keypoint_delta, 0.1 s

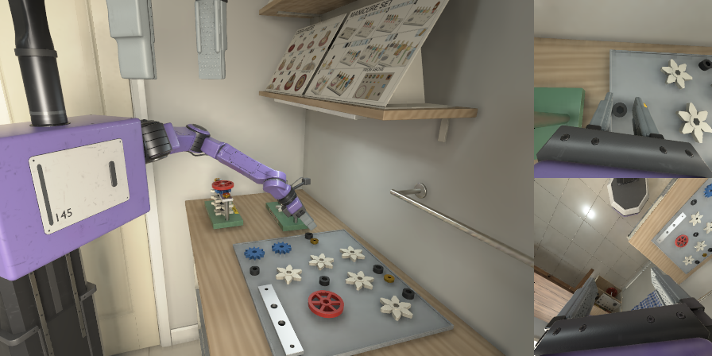R -79 -9 306, 0 100 0, 39 0 92, 94. L 163 504 1044, 64 76 6, 10 0 -99, 36. Base. Camera 572, 0 30 95, 100 -1 0

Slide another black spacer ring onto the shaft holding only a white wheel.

R500500500 L500504500 B500500500
